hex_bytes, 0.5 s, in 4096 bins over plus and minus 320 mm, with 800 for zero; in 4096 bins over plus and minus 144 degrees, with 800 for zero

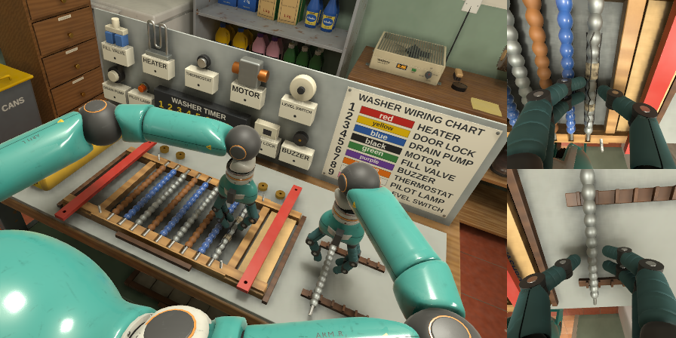R 240 649 490, 1 100 0, 91 -1 -41, 29, tips 0 -24 145, 12 22 146, -12 23 147. L 27 654 585, 1 100 0, 91 0 -40, 16, tips 0 17 146, 12 -16 147, -12 -16 147. Base. Camera 710, 7 64 77, 99 -11 0

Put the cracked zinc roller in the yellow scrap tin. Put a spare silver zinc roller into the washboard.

802802882800800800EC880083A8038007CB8008007CE800801800856800800800FFF8007BC7E580082F7EE8008327EE800800800
